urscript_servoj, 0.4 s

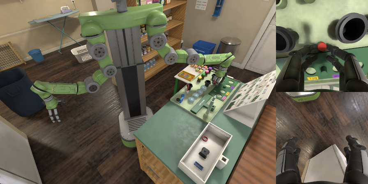R joints 75 -12 61 69 107 163 38, 188 -583 107, 0 0 -100, 100 -10 0, 126, tips 18 -74 147, 18 74 147, -18 74 147, -18 -74 147. L joints 83 36 32 19 147 105 -6, 153 764 25, 0 0 -100, -34 94 0, 23, tips 18 19 146, 18 -20 147, -18 -20 147, -18 20 146. Torso joints 670. Base. Camera 919 -89 853, -72 11 -69, 22 97 -8
servoj([1.3003, -0.2151, 1.0661, 1.2040, 1.8664, 2.8437, 0.6636]) # right
rq_move(0) # right
set_thumb([0.018, -0.074, 0.147]) # right
set_index([0.018, 0.074, 0.147]) # right
set_middle([-0.018, 0.074, 0.147]) # right
set_ring([-0.018, -0.074, 0.147]) # right
servoj([1.4450, 0.6274, 0.5631, 0.3242, 2.5664, 1.8324, -0.1015]) # left
rq_move(208) # left
set_thumb([0.018, 0.019, 0.146]) # left
set_index([0.018, -0.020, 0.147]) # left
set_middle([-0.018, -0.020, 0.147]) # left
set_ring([-0.018, 0.020, 0.146]) # left
set_torso([0.670])
set_base([0.000, 0.000, 0.0000])

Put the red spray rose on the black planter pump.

rq_move(249) # left
set_thumb([0.018, 0.003, 0.140]) # left
set_index([0.018, 0.003, 0.138]) # left
set_middle([-0.018, 0.003, 0.137]) # left
set_ring([-0.018, -0.002, 0.138]) # left
